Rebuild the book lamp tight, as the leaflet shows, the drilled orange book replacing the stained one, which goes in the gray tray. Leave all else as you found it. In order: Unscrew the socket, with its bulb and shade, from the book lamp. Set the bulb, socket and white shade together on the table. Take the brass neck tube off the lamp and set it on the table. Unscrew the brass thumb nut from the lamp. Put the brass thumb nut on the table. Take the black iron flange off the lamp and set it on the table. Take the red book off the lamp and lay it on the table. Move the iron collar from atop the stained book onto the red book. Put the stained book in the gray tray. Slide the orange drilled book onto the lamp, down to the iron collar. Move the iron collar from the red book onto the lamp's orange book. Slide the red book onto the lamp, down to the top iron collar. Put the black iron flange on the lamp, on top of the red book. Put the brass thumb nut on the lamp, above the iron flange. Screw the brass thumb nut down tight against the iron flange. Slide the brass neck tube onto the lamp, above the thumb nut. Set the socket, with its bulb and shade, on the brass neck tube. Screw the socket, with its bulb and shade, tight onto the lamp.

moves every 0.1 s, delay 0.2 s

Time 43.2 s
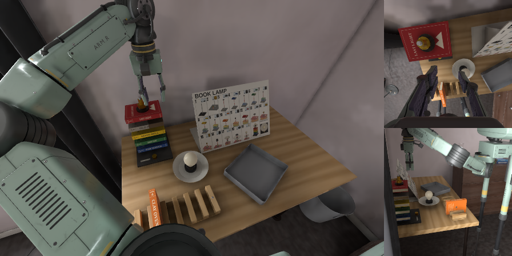C544 R460573363501600499599499513046e420547290 E480544

R472509521501515501500e503505509
R485515511500508501500
R495512504
hold
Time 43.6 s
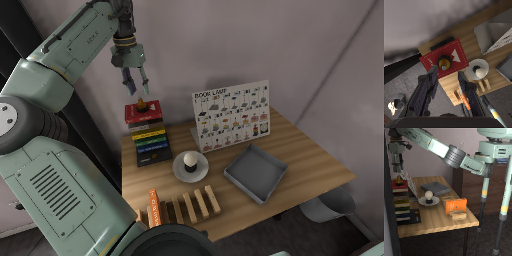C544 R445574374501600499599499485044e422548294 E480544

hold
hold
R499509501501500500489e497499495
R499518501501500500482e495499492
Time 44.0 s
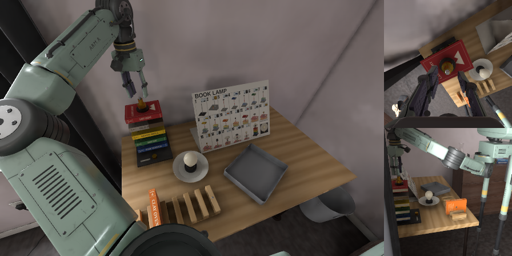C544 R444577375500600499598500482044e422550295 E480544

R500521500e495501493
R501517500e496503497
R500510500
hold
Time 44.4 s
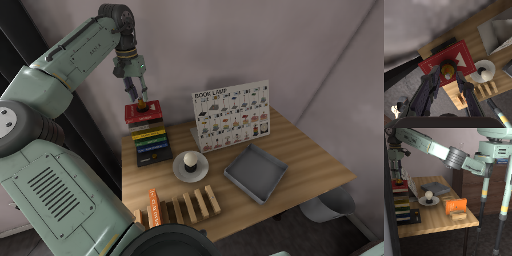C544 R444583375500600500598500482028e420550292 E480544

hold
R500500500500500500486
hold
hold
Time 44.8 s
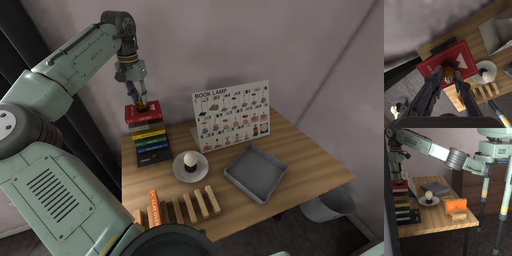C544 R443585375500600500598500482025e419551292 E480544

hold
hold
hold
hold
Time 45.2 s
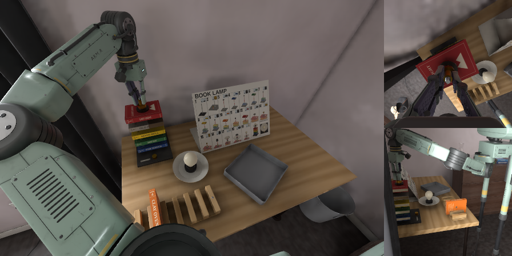C544 R443585375500600500598500482016e419551292 E480544

hold
R500491500
R500482500
R501474500
R503472498
R510475493500503500500
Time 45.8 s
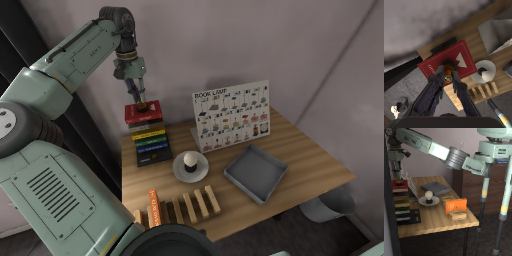C544 R443580375500600500598500482016e421548293 E480544

R519481487500506500500e503488495
R531489479500510500500e499491491
R540496472500513500500e496496491
R544503469499515500500e495500493
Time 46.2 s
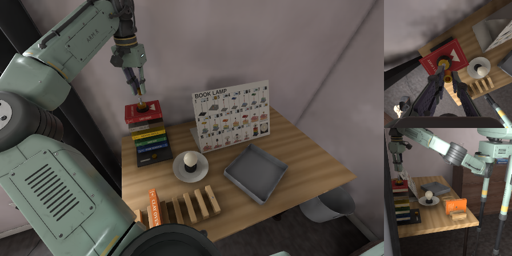C544 R448572372500600500598500478016e423544292 E480544

R545509469499516500500e495504496
R544514470499516499500e495507498
R543519470499516499500e496509501
R541523471499515499500e497510503
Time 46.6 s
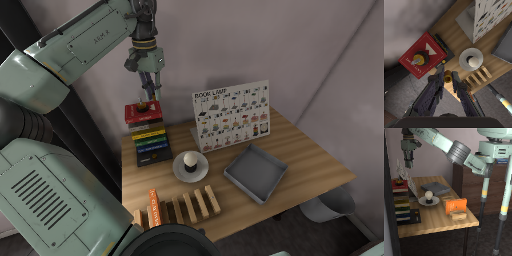C544 R465572361499600501591501459016e421544289 E480544

R541526472499515499500e498511506
R541526473499515499500e501510509
R541527472500516499500
R541527472500516499500
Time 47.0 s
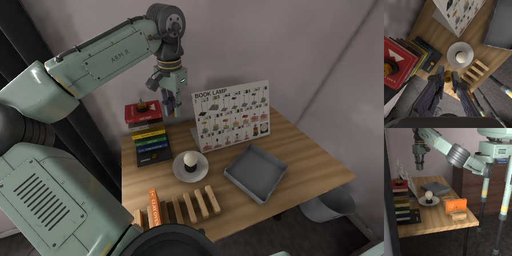C544 R482581349499600500580501440016e420547290 E480544

R541527472500515499500
R541527472499515500500e512507520
R541526472499515500500e515505521
R541527472499515499500e518505523
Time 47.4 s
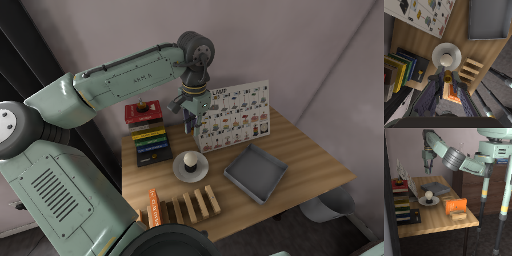C544 R499592337500600501565501424016e422551296 E480544

R539529474500515499500
R534534477500513499500
R530540479500511499500
R523545484500508499500e516516519
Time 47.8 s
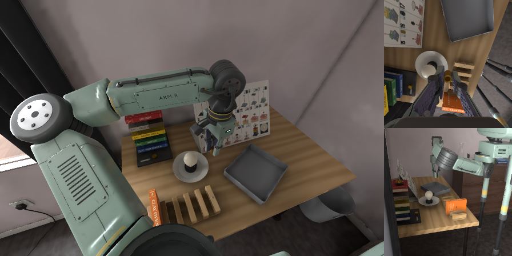C544 R516604326499600500547501412016e429553305 E480544

R516550489500506499500e512518515
R508552495
R504555498500502500500
R501551500
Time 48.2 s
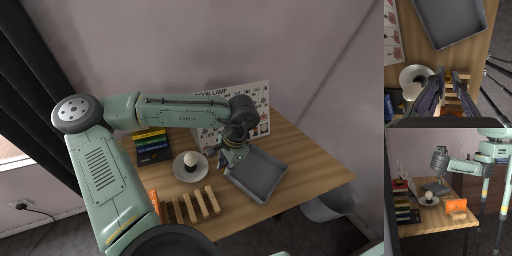C544 R526622319500600500536500407016e436560314 E480544

R500548500e503522506
R500535500e500514503
R500522500
R500514500
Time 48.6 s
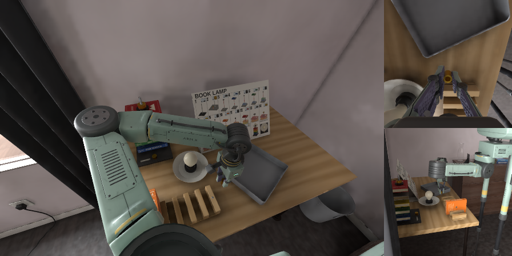C544 R527644318499600500534500406016e438571317 E480544

R499510500
R499506500
hold
hold
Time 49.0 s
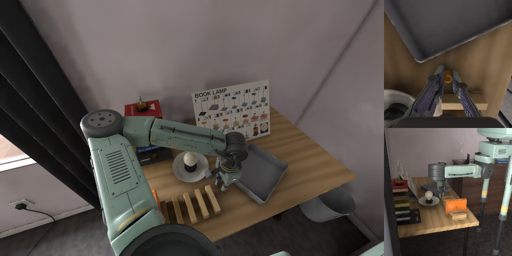C544 R527651318500600500534500406016e438574318 E480544

R500500500500500500520
hold
hold
hold
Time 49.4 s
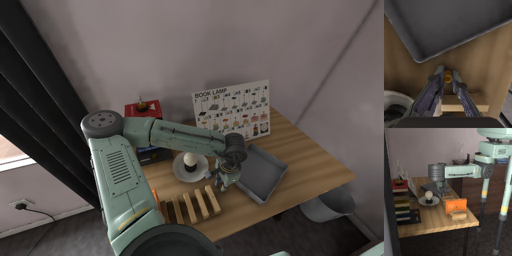C544 R527651318500600500534500406021e438574318 E480544

hold
hold
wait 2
R500490500
R500477500
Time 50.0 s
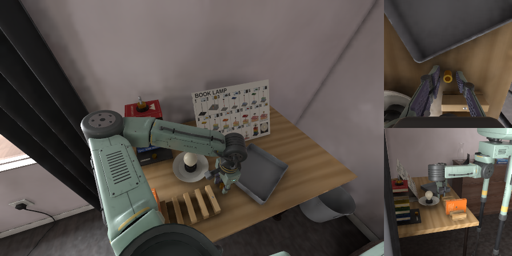C544 R527651318500600500534500406036e438574318 E480544

R500461500
R500452500500500500503e497474494
R500445501e497471493
R499443501e497472492
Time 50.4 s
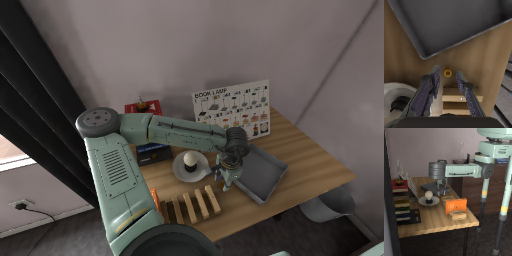C544 R527643318500600500534500406036e437570317 E480544

R494444504499504500500e494477489
R488446508499508500500
R479453515500514500500
R470459521500519500503
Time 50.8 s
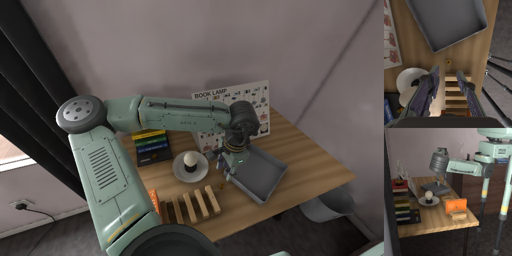C544 R525617319500600500531500405039e434558312 E480544

R463466526499524501500e478503481
R460472528499526501504e479493476
R458474529500528501500e480486472
R458475528500528501500e483487475
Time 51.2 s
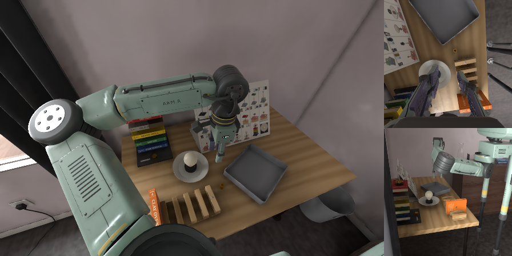C544 R515603326501600500508500400042e428558306 E480544

R457475529500528501500e486488477
R459475529500527500500e490489481
R458474529501527500500e493488483
R458474529501528501503e496488487
